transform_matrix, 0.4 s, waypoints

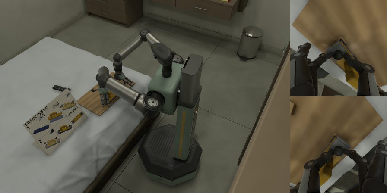R 542 -189 61, 0 -1 -100, -87 -49 0, 21, tips 0 -20 144, 23 98 133, 0 18 146, -23 98 133. L 590 1 61, -1 0 -100, 54 -84 0, 26, tips 0 22 144, 23 -78 145, 0 -22 146, -23 -85 142. Base. Camera -368 1257 1648, 30 -63 -72, -92 -39 -3
right matrix: 0.485 -0.874 0.001 0.542 -0.874 -0.485 -0.006 -0.189 0.006 0.002 -1.000 0.061; gripper: 0.021; thumb: 0.000 -0.020 0.144; index: 0.023 0.098 0.133; middle: 0.000 0.018 0.146; ring: -0.023 0.098 0.133
left matrix: 0.841 0.541 -0.008 0.590 0.541 -0.841 -0.004 0.001 -0.009 -0.001 -1.000 0.061; gripper: 0.026; thumb: 0.000 0.022 0.144; index: 0.023 -0.078 0.145; middle: 0.000 -0.022 0.146; ring: -0.023 -0.085 0.142
base: 0.000 0.000 0.000

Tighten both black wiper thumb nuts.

right matrix: 0.348 -0.938 0.004 0.542 -0.938 -0.348 0.000 -0.190 0.001 -0.004 -1.000 0.061; gripper: 0.005; thumb: 0.000 -0.001 0.136; index: 0.023 0.089 0.139; middle: 0.000 -0.011 0.132; ring: -0.023 0.090 0.139
left matrix: 0.840 0.542 -0.007 0.590 0.542 -0.840 -0.004 0.001 -0.008 0.000 -1.000 0.061; gripper: 0.029; thumb: 0.000 0.024 0.144; index: 0.023 -0.097 0.134; ring: -0.023 -0.098 0.133
